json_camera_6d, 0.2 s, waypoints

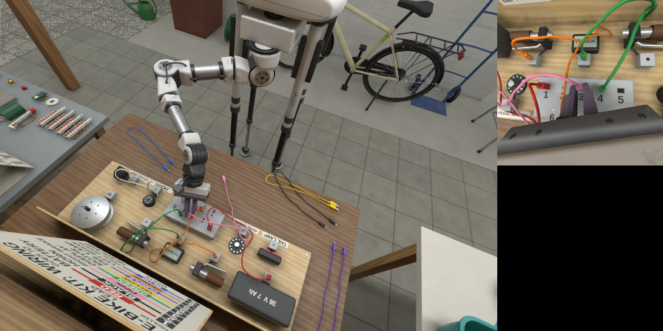R -207 171 802, -17 92 35, -98 -18 2, 11. Base. Camera 1658, 9 -56 -83
{"arm": {"position": [-0.207, 0.171, 0.802], "rotation": [-0.081, 0.341, -0.936, -0.983, -0.185, 0.018], "gripper": 0.011}, "base": [0.000, 0.000, 0.000]}

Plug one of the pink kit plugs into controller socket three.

{"arm": {"position": [-0.207, 0.174, 0.806], "rotation": [-0.081, 0.341, -0.937, -0.983, -0.184, 0.018], "gripper": 0.000}, "base": [0.000, 0.000, 0.000]}
